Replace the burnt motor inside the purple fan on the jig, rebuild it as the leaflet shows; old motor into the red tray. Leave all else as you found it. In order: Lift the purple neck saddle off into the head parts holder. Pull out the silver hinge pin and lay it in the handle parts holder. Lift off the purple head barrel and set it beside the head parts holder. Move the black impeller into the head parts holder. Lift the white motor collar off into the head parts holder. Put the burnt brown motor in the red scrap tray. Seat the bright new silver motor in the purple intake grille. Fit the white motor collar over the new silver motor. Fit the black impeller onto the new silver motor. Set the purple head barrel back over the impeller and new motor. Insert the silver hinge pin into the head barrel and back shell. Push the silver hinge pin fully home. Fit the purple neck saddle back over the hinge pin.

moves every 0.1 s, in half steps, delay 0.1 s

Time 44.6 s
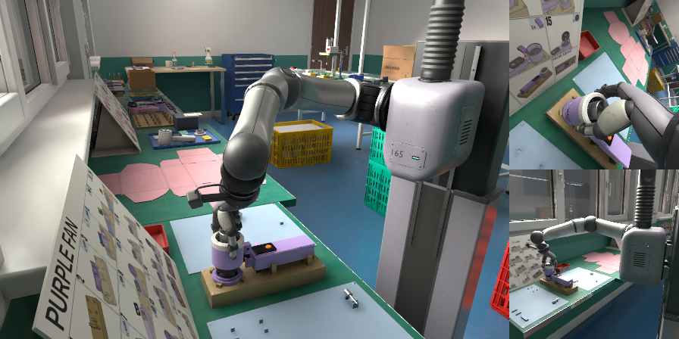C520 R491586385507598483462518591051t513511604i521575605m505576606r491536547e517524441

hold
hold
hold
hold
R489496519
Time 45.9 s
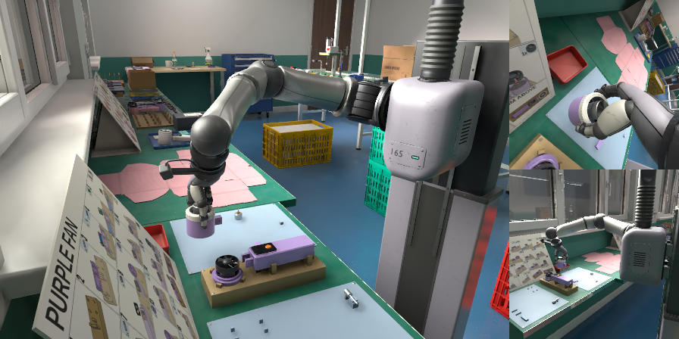C520 R474590410507598483462518591051t513511604i521575605m505576606r491536547e507524463

R497572509
R501542503
hold
hold
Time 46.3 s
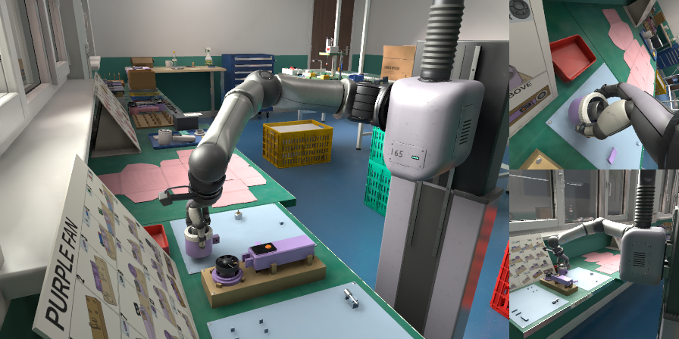C520 R473600411507598484462518591051t513511604i521575605m505576606r491536547e507528462

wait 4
R503496497
hold
hold
hold
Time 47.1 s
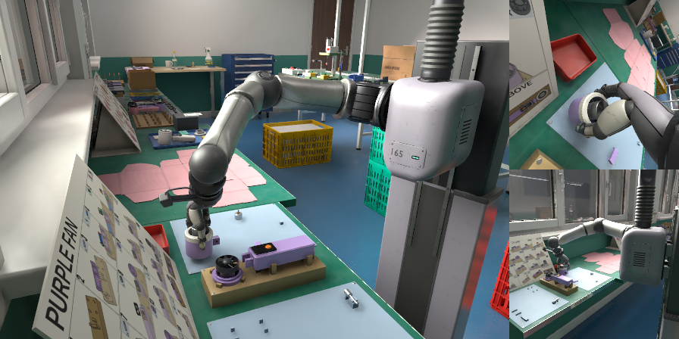C520 R473600410507598484462518591051t513511604i521575605m505576606r491536547e507528462

hold
R502506501
R502514501
R503518499
R503514499
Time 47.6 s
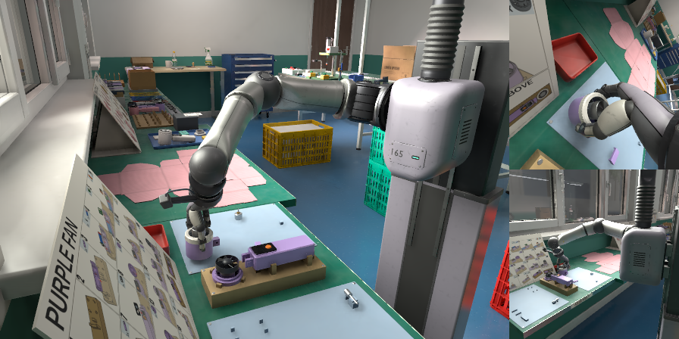C520 R473602411507598484462518591051t513511604i521575605m505576606r491536547e507529461

hold
hold
hold
Rt501521496i499488500m500488498
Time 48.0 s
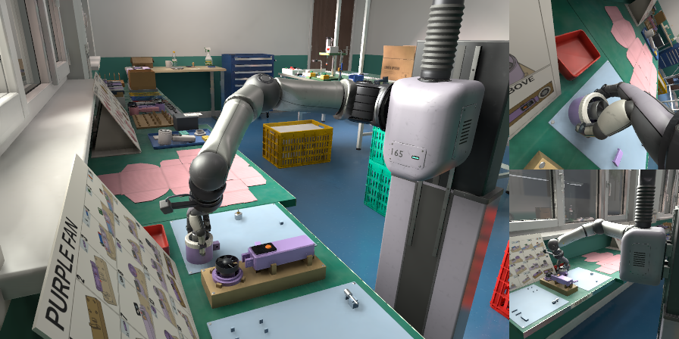C520 R473604410507598484462518591052t513511604i521575605m505576605r491536547e507530461

Rt500507499i500496500m500496499
R502496501t500499500i500501500m500501500
R502492501t500498500i500502500m500502500
R502478501t500497500i500503500m500503500
R505458498t500497500i500504500m500504500
R511430487502500501500t500487500i499507500m500508500r500499504
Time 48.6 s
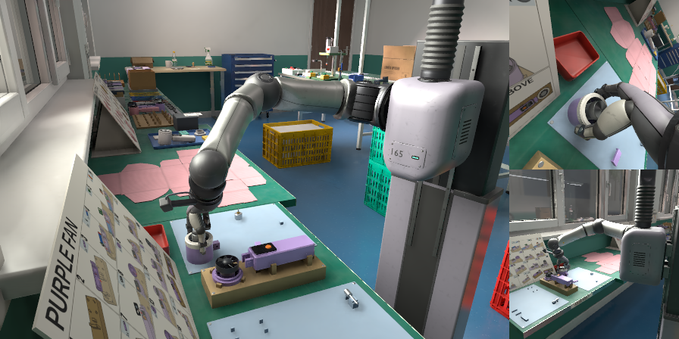C520 R473601411507598484462518591059t512507604i521579605m505580605r491536547e507528462

R521414472504500501500t500490500i499503500m500505500
R541428441511500504500i499499500m501500500r500499504
R560458413517500506500t500499500m500496500r500499505
R574484393521500508500
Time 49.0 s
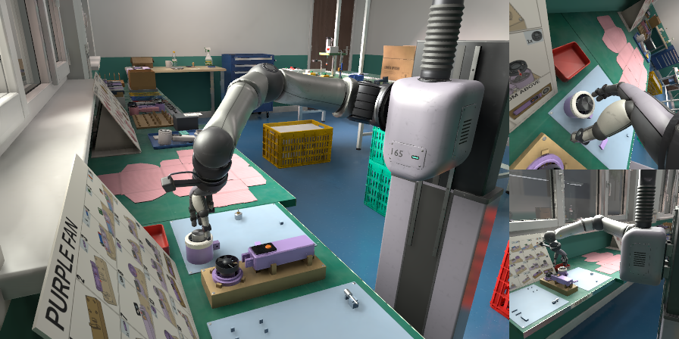C520 R479589402505599489462512592071t512497604i520581605m505582606r491535552e510524454

R576498392520500510500r501499504
R564506413516500508500
R546512438511500506500
R525510467506500502500
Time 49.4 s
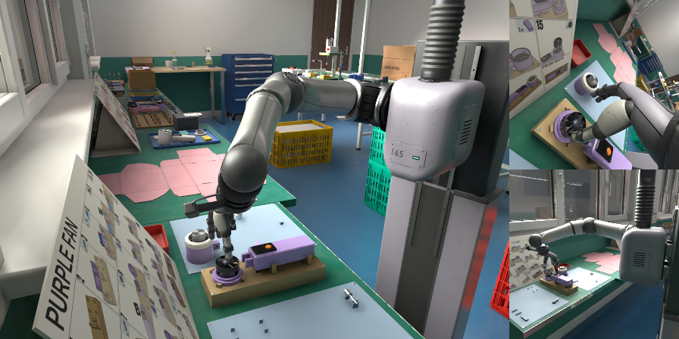C520 R489590387501600499462501593070t512498604i520580605m505581606r492534556e520528435

hold
hold
hold
hold
hold
